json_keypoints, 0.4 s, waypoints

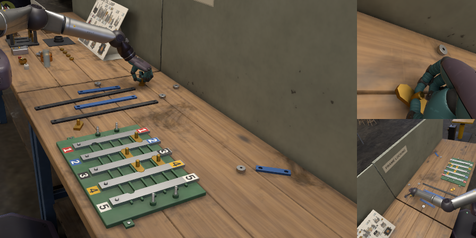R 740 170 8, 0 0 -100, 87 -50 0, 1, tips 18 34 106, 18 56 108, 7 44 66, -9 40 58, -21 40 53. Base. Camera -24 -1387 702, 47 76 -45, 86 -51 5
{"arm": {"points": [740.8, 169.5, 128.3, 731.4, 174.9, 8.4, 749.5, 164.3, 8.3], "thumb": [17.6, 34.1, 106.1], "index": [18.5, 56.5, 108.1], "middle": [6.7, 43.8, 66.0], "ring": [-9.5, 39.9, 58.3], "little": [-21.3, 40.0, 52.8]}, "base": [0.0, 0.0, 0.000]}

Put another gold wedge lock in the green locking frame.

{"arm": {"points": [719.8, 135.8, 168.3, 711.5, 140.2, 48.3, 728.8, 130.2, 48.4], "thumb": [18.0, 38.1, 103.9], "index": [19.5, 51.3, 104.9], "middle": [6.7, 44.4, 63.3], "ring": [-10.4, 41.6, 56.7], "little": [-21.4, 41.3, 51.0]}, "base": [0.0, -0.3, 0.000]}
